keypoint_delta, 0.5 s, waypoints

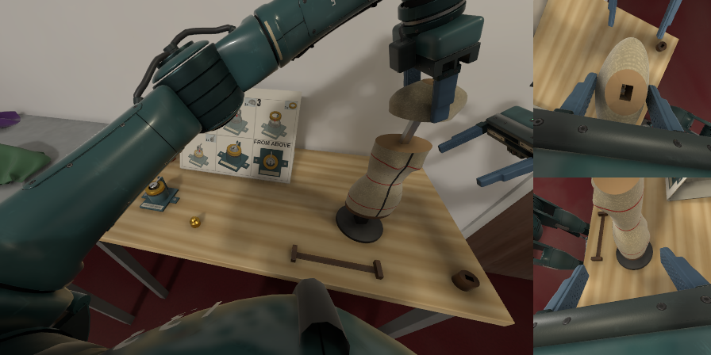R 398 245 310, -77 64 -1, -1 1 100, 97. L 266 133 325, 44 90 0, 0 0 -100, 66. Base. Head 11 43. Camera 485, 0 68 73, 100 0 0

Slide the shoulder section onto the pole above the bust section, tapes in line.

R501500501499499499499500499 L501512500497500510499500490 B500500500 E496500
